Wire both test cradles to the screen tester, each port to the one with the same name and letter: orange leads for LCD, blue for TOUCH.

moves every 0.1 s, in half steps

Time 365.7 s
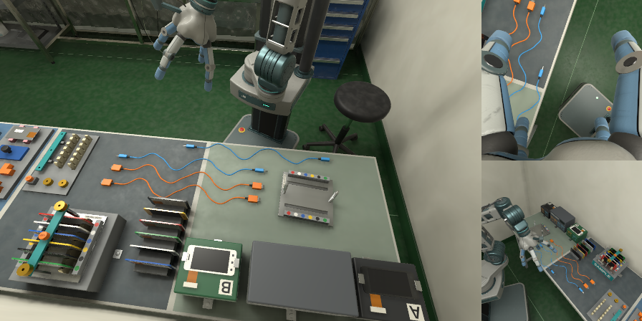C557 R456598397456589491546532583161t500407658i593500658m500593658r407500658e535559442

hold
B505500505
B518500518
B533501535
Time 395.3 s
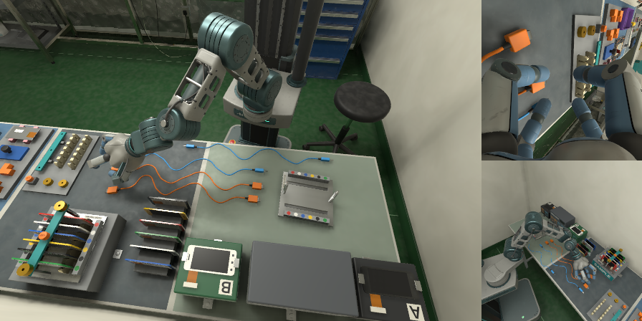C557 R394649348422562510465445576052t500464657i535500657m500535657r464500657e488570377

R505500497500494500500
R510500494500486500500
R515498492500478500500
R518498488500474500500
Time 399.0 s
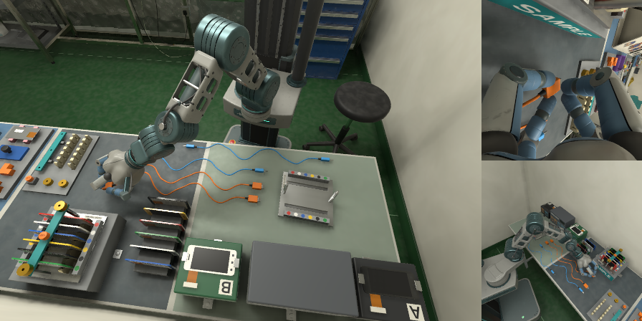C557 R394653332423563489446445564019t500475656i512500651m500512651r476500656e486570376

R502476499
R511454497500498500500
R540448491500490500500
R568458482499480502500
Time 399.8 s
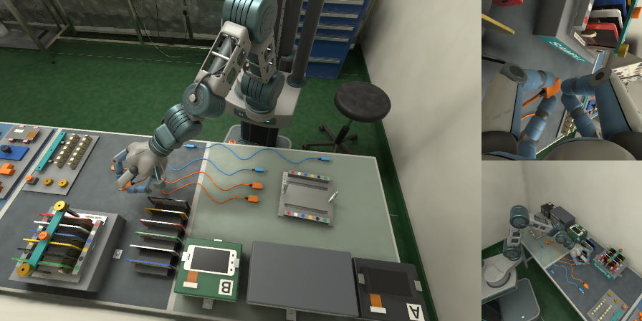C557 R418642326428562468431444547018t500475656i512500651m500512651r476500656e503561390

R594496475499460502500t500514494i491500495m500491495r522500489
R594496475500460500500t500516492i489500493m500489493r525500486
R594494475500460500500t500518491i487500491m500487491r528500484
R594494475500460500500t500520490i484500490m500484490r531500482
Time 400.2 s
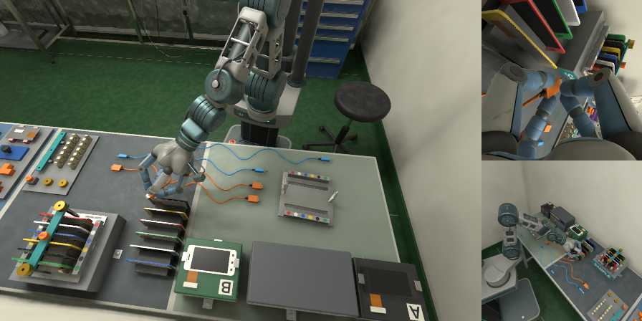C557 R439641320440561448422443525015t500476655i510500650m500510650r476500656e512558400

R594496477500462500500i485500490m500485490
R592496476500462500500
R594494475498460499500t500518491i487500492m500487492r529500484e530500527
R593494474498460499500t500520490i486500491m500486491r531500482e535500516
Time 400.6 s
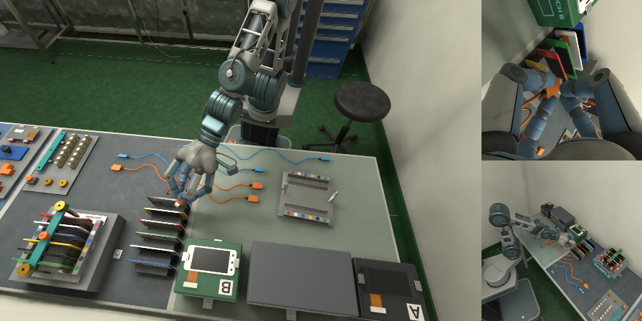C557 R459640315456560433418443502015t500476655i509500650m500509650r476500656e518557408

R594494475498460501500t500521490i484500490m500484490r532500481e533500509
R593496474499460502500e528500504
R591500472500460500500t500519491i487500492m500487492r529500484e520500495
R589506471498462499500t500517492i488500493m500488493r528500485e510502486
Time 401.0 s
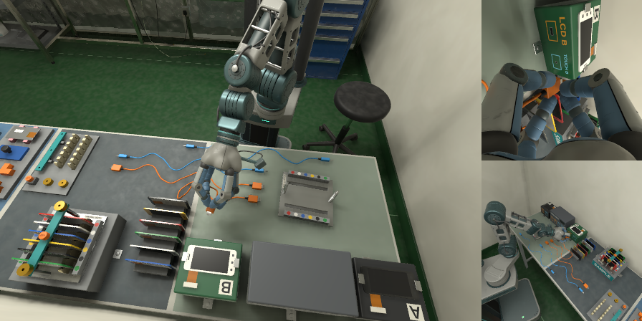C557 R480639309477559423421442479015t500476656i509500650m500509650r476500656e524557408

R567526475498470499500t500514494i493500496m500493496r523500489e495504474
R539542480498480499500t500509497i499500500m500499500r516500493e480508461
R516542486500488500500t500511496i497500498m500497498r519500491
R504530493t500510496i499500499m500499499r516500493
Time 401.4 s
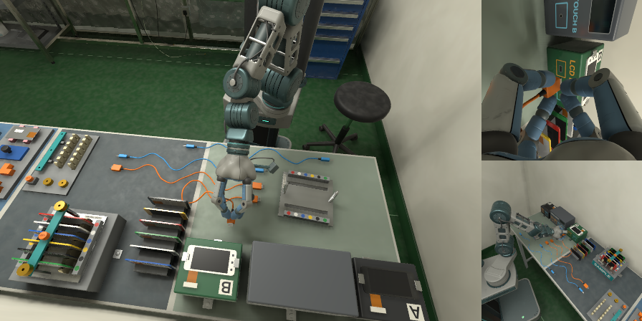C557 R491646304490559420426442466017t500475656i511500651m500511652r476500657e522559402

R501516498t500510496i498500499
hold
hold
hold
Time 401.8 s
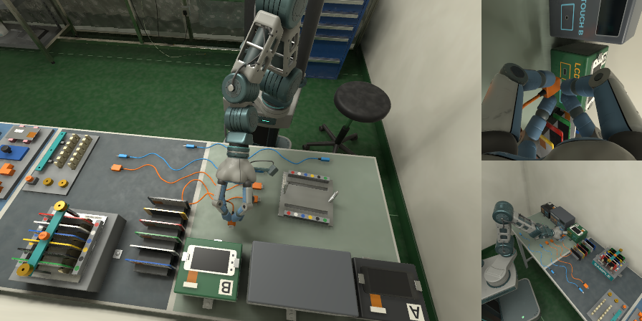C557 R491648304490559420426442466018t500475656i511500651m500511651r476500657e520559400

R498508491499500498500
R497518482499502496500
R496522478
R498518479499502498500
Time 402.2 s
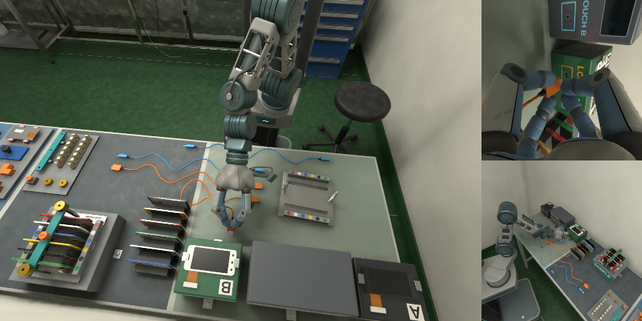C557 R490651300491559419425443467018t500475656i511500652m500511651r476500657e518560396

R497512481
R496508484
R498504487
R498500487
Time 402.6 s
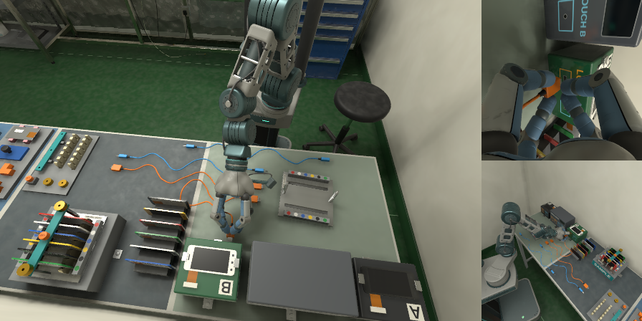C557 R490653297491558419424443468018t500475656i511500651m500511651r476500657e516562392

R498500487
R499500489
R499500489
R501500490
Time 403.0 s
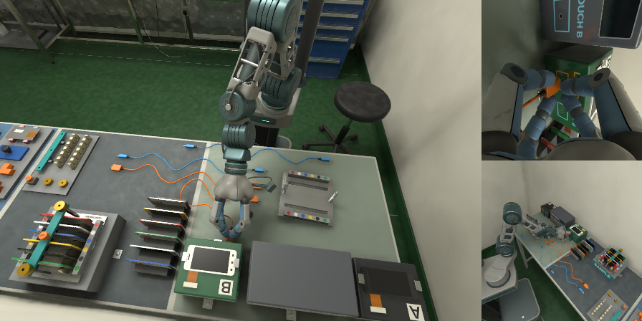C557 R490653294491558419424443468018t500475656i511500652m500511651r476500657e515562391

R500500494
hold
Rt500513495i494500497m500494497r520500491
Rt500511496i496500498m500496498r518500492
Rt500514494i493500496m500493496r521500490
Rt500519491i486500491m500486491r529500484
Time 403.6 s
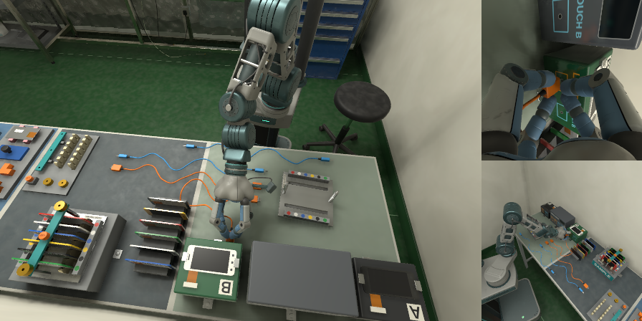C557 R490653294491558419424443468017t500475656i510500651m500511651r476500657e515562390

R499500498t500529483i473500479m500473479r542500470
R499500498499500502500t500536476i465500468m500465468r551500457
R499500496499500504500t500537474i464500465m500464465r552500453
R500500492500500506500
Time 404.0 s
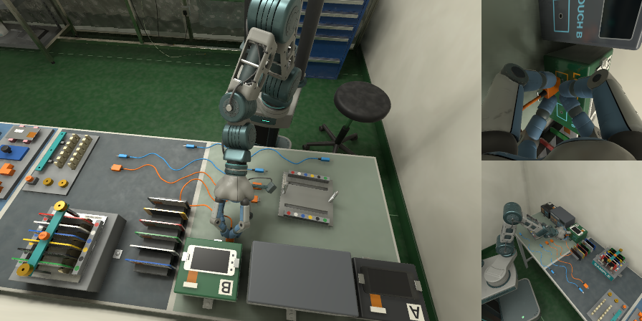C557 R490653294490558419425442468013t500477655i508500650m500508650r477500657e515562390

R501500490500500508500
R502500486500500508500
R501500482499500504500
R498500479
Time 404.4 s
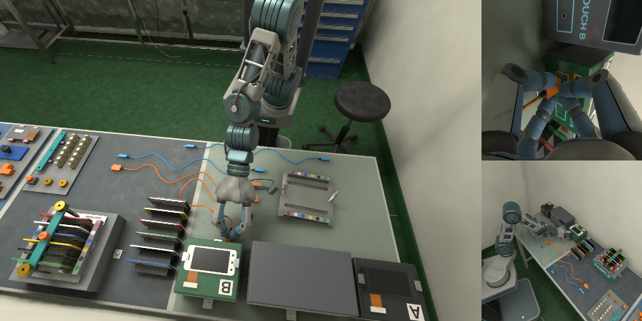C557 R490653294488559420427440467012t500478654i508500650m500508650r476500657e517562390

R496500476496500499500
R497500474
hold
R499498475t500533478
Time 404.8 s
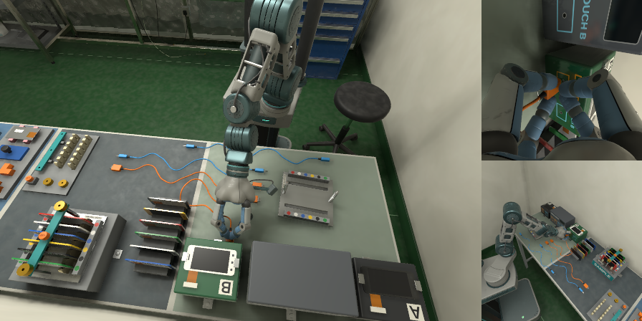C557 R490654294488560421427441466011t500479653i508500650m500508650r475500657e516563389

hold
hold
R497498472
R498498470
hold
R499498468
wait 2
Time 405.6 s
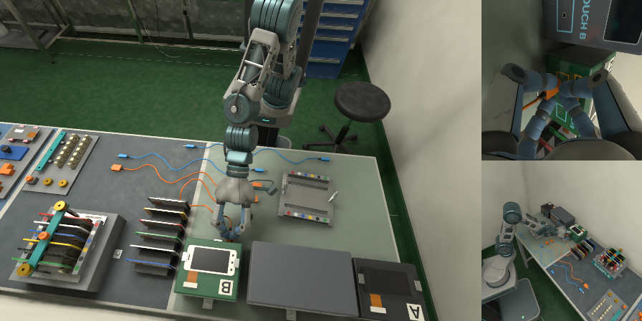C557 R490654293488560421427441466010t500479653i508500650m500508650r475500657e516563389

R497498468
R497498466
hold
R497500466
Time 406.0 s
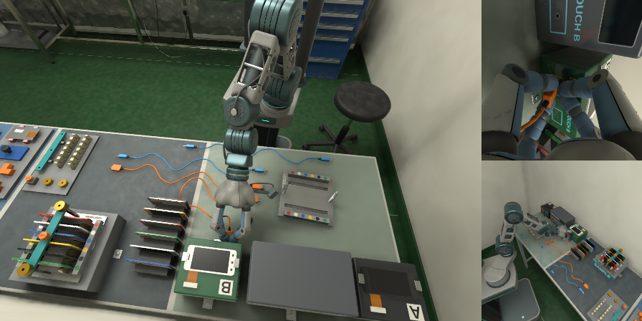C557 R489654290488559420427440467006t500483651i508500650m500508650r473500658e516563388

hold
Rt500527483m500465466r557500449
hold
hold
R499498496
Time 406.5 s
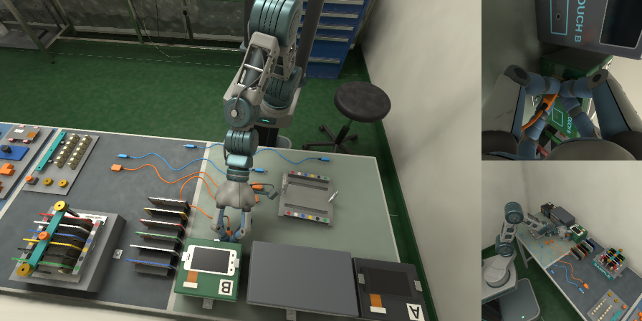C557 R490654291488559420427440467004t500485651i508500650m500508650r472500659e516563388

R500496506
R500494521
R502490538498502499500r559500447
R504476553500508500500t500519488i469500472m500469472r556500455
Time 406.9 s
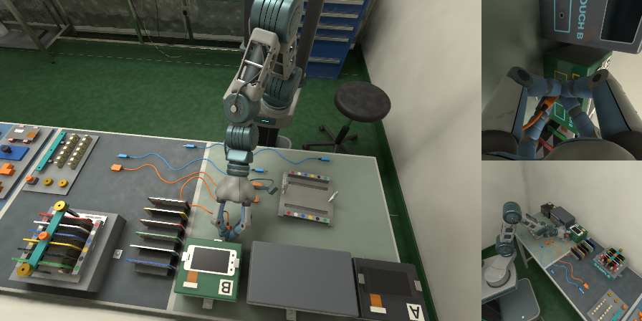C557 R490653295487558419427440468000t500489649i508500650m500508650r470500659e517562391

R502464559500516500500t500514492i474500479m500474479r551500463
R469462558501526498500t500516490i472500476m500472476r553500459
R432468549502534499500t500520487i468500471m500467471r557500453
R404482539502538499500t500523484i464500465m500464465r560500446
